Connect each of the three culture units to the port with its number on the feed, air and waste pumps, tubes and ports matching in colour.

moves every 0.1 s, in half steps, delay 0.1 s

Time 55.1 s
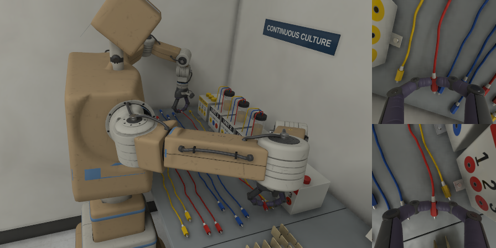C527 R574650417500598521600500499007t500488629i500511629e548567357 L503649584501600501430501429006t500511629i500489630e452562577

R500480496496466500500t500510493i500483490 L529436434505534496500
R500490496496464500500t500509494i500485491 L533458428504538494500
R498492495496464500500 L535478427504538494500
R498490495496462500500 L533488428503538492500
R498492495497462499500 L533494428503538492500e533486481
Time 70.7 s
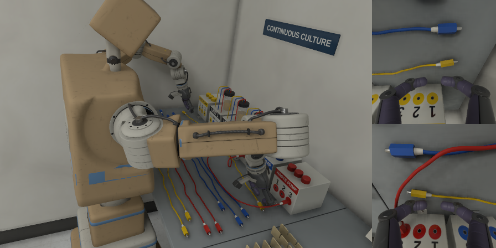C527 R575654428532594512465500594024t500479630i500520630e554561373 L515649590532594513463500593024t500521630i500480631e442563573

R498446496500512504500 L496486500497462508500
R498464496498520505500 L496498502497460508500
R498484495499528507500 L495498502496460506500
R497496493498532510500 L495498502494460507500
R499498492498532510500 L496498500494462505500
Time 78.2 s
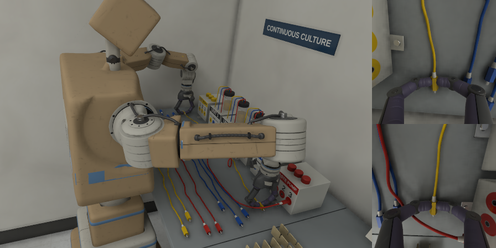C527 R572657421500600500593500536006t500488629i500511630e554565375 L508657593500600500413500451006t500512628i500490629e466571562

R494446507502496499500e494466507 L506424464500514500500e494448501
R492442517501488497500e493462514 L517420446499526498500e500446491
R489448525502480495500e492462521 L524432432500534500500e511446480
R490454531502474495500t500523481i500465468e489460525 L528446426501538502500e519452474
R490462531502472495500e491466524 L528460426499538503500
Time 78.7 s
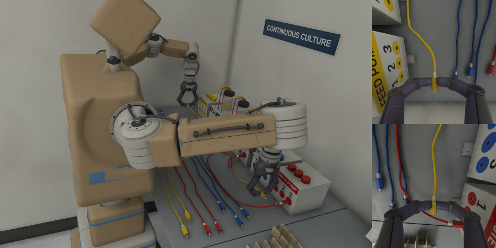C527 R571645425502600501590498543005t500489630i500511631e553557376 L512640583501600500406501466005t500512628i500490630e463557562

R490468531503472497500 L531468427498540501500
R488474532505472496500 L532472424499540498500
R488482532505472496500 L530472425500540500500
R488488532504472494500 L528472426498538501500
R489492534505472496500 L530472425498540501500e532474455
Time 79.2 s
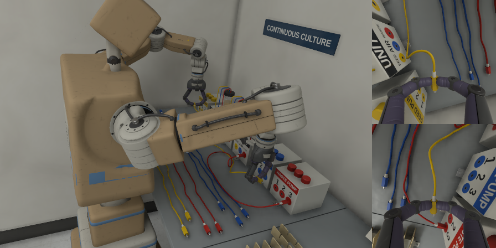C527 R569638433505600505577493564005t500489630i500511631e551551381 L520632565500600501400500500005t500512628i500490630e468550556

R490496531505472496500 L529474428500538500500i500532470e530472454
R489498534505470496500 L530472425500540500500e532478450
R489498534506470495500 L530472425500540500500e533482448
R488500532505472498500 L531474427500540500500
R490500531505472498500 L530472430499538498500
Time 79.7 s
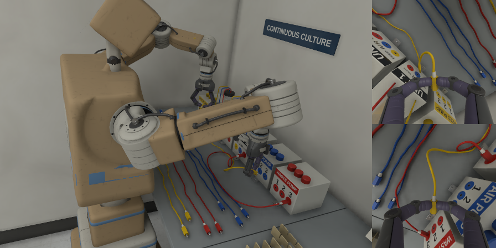C527 R567638442507599510558488581005t500489630i500511631e550550385 L529626547500600501406500535005t500512628i500490630e475543545

R491502533505472498500 L531472427497540499500
R490502531507474497500 L529474428498538501500
R489502529507474497500 L527474429500538500500
R490502526505476498500 L524476432500536500500
R492500521504482498500 L521480444500530500500
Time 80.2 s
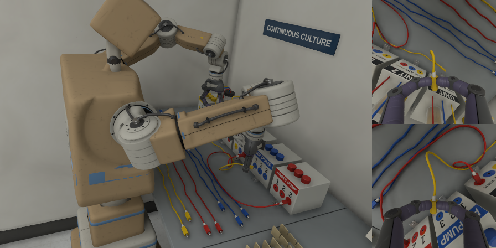C527 R565639450506598517536482591005t500489630i500511631e550551388 L537619529500600500423500564005t500512628i500490630e482540530

R493500514502488499500 L515484460499522498500
R495498509502494499500 L506490480499512498500
R497498503
hold
hold
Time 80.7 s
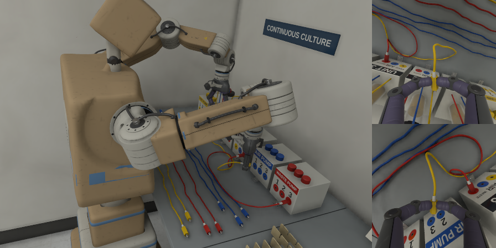C527 R564639454505598519527480594005t500489630i500511631e550552390 L542616520500600500436500576005t500512628i500490630e485539522

hold
hold
hold
R496496502 L495500504
hold
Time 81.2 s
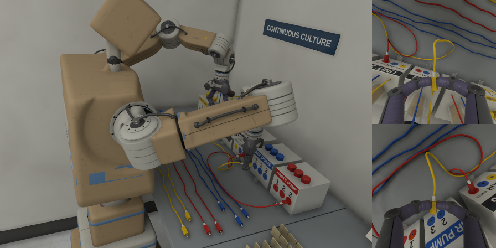C527 R564639454505598519527480594005t500489630i500511631e550552390 L541616520500600500435500576005t500512628i500490630e485539522

hold
Lt500480485i500532469
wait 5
B500502501
B501510508
B503523519
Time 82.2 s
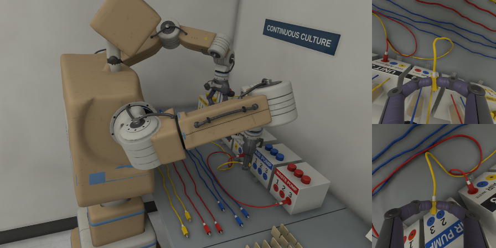C527 R564639454505598519527480594005t500489630i500511631e550552390 L541616521500600500435500576005t500512628i500490630e485539522

B504538531
B504550541
B505559548
Ri500466466 B505563550
B505562549
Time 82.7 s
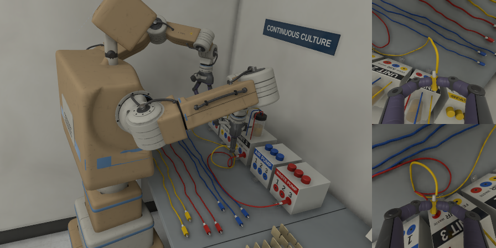C527 R553639487503598520516480597005t500489630i500510631e547552422 L524617551500600500427500568005t500512628i500490630e467539546

R499498494 B504557546
B504548539
B503537530
B502522518
hold
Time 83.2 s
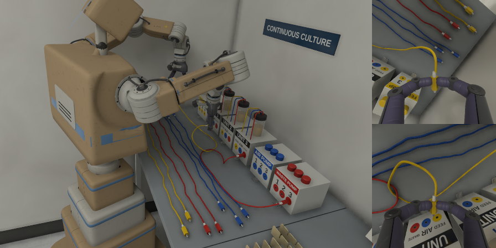C527 R534639527500598520502480598005t500489630i500510631e538552461 L495616586500600500418500557005t500512628i500490630e441539572

hold
hold
hold
hold
hold
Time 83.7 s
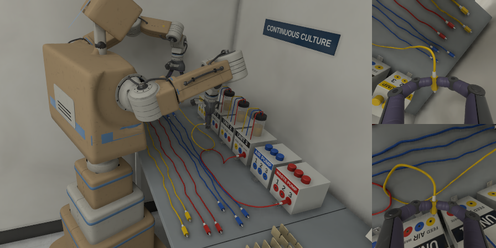C527 R533639529500598520501480598005t500489630i500510631e538552464 L494616587500600500417500556005t500512628i500490630e439539574

hold
hold
Lt500480486i500531468
hold
R498498501
R497496512502494499500 L497490493500504500500
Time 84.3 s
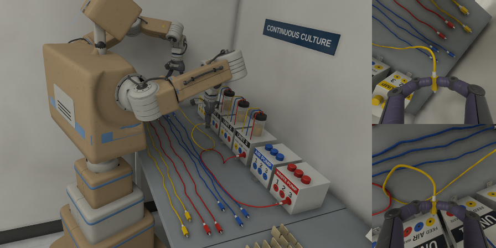C527 R533639529500598520501480598005t500489630i500510631e538552464 L494616588500600500417500556005t500512628i500490630e439539574

R493496529502488499500 L498480486500510500500
R491494552504478500500 L497464475500516500500
R491494572507470501500 L498452466500522500500
R490494586509466500500 L500444461500526500500
R489494584509466500500 L500444461500526500500
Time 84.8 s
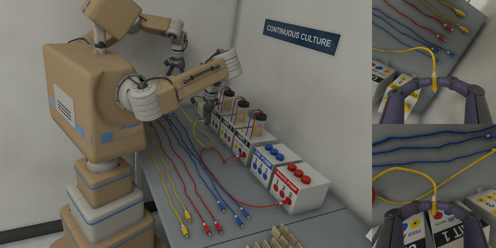C527 R532639539496597522487477597005t500489630i500510631e534553471 L494610583500600500423500564005t500512629i500490630e438535570

R489494568507472501500 L499456468500522500500
R493496552506480499500 L497466475500516500500
R495496528504488498500 L497482484
R498496510 L497492493498502501500
hold
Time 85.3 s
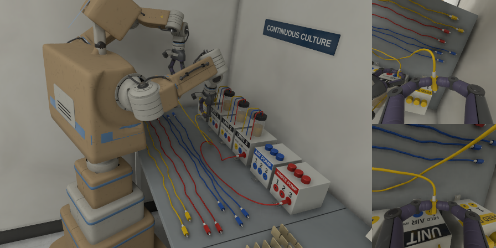C527 R530638555491596525467473590005t500489630i500510631e524556484 L495600576500600501435500576005t500512629i500490630e438530562

hold
hold
hold
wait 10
R499508498
R502522499
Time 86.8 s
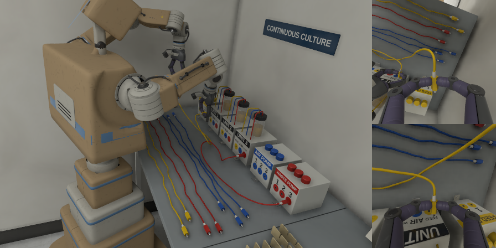C527 R530638556491596526466473590005t500489630i500510631e524556484 L495600576500600500435500576005t500512629i500490630e438530562

R503536501
R504542500501502502500 Lt500480486i500531467
R510532502
R515518504
R516506506
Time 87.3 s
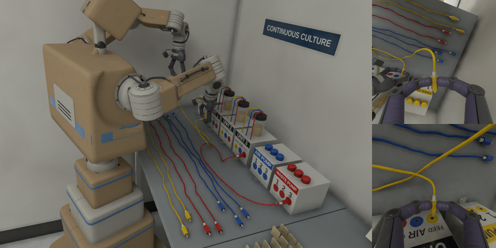C527 R532647556490596526467472590005t500489630i500510631e524562485 L495600576500600500435500576005t500512629i500490630e438530562

R515500504
R512498503
R510498502
R512496503
R514496502501500497500
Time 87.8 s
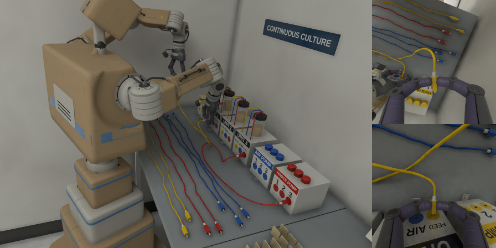C527 R535648558489596526467472590005t500489630i500510631e522565488 L495600576500600500435500576005t500512629i500490630e438530562

R517496503
R517494503
R520494504
R520494504
R521494504
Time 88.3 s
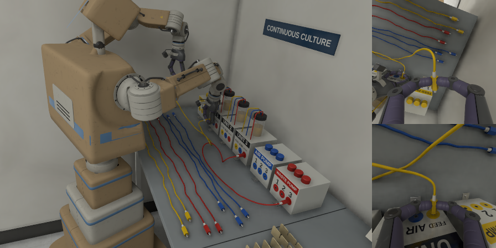C527 R536648558489596525467473590005t500489630i500510631e520567490 L494600576500600500435500576005t500512629i500490630e439530562

R514494502
hold
hold
hold
hold
hold
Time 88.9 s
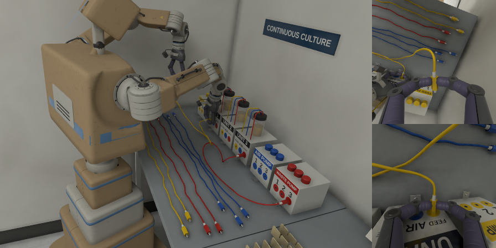C527 R537648558490596525467473590005t500489630i500510631e519567490 L495600576500600500435500576005t500512629i500490630e439531562

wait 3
R505496498
R496494495
R493494494
hold
hold
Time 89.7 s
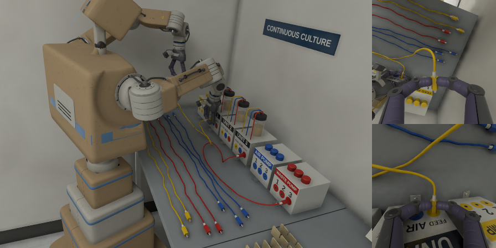C527 R537648558491596526467472590005t500489630i500510631e522566489 L495601577500600500435500576005t500512629i500490630e439531562

hold
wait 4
Rt500518486i500471476
Rt500507496i500488494
Rt500499500i500501500
R494496496t500497500i500503500
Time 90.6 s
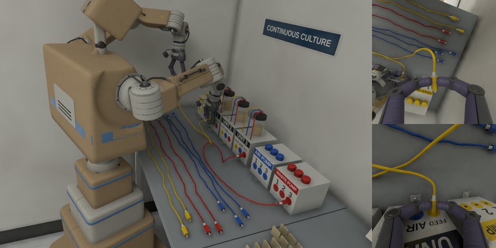C527 R537648558491596526467472590005t500489630i500510631e522565488 L495600576500600500435500576005t500512629i500490630e438530562

Rt500495499i500505499
Rt500490499i500511499
Rt500492500i500508500
Rt500496501i500505500
Rt500500501i500501500
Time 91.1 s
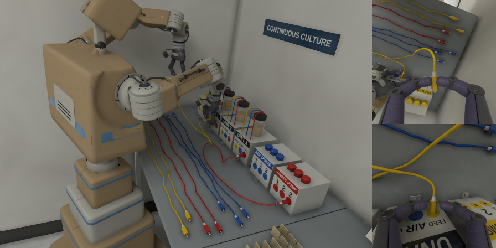C527 R536648558490596526467472590024t500479629i500519631e522565488 L495600576500600500435500576005t500512629i500490630e438530562

Rt500501500
R498494495
R496478491 L496500500
R496462482500502500500 L495500502
R498454461497510499500 L494502505t500480487i500531466
R500454441495520498500e537454450 L494502507
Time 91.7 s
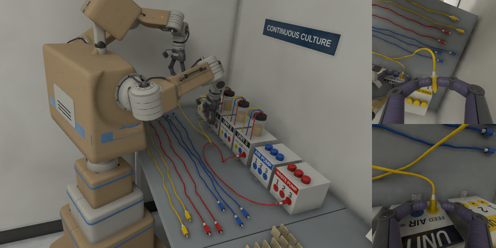C527 R536644557491596526467472590025t500479630i500520631e523562486 L495601577500600500435500576005t500512629i500490630e438530562

R501470425493530499500e542462442 L493504508
R504486417491536500500e540478443 L492504510
R505496414489538500500e535488447 L491506513
R504498417489538500500 L492508517
R503496420489538500500 L491508519
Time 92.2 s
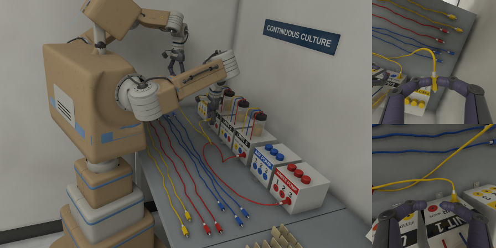C527 R538639539498598522491478597025t500479630i500520631e534554471 L494602579500600500435500576005t500512629i500490630e438531565

R505496419489538500500 L489510520
R504496417488538503500 L489510520
R505496419488538503500 L489510520
R504496417488538503500 L489510520
R506496421490538502500e513492455 L490508518
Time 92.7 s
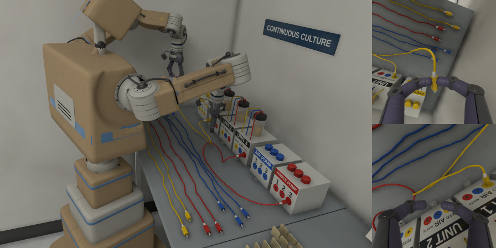C527 R540638518503599513525487596025t500479630i500520631e541552458 L492605585500600500435500576005t500512629i500490630e437532568

R505496419491538504500e507482453 L492506517
R505496419490538507500e505484454 L491506515
R505496419490538507500e508494450 L492506512
R506496425492536506500e509502452 L492504510
R503498439493528503500e507504462 L493502508
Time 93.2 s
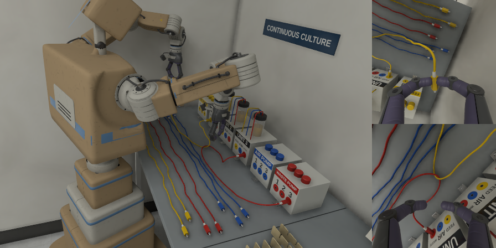C527 R542638497502600504556495583025t500479630i500520631e544550444 L491607589500600500435500576005t500512629i500490630e436533571

R502498455495520502500e504504474 L494502505
R498498477496512502500
R499496492 L495500502
hold
L496498500
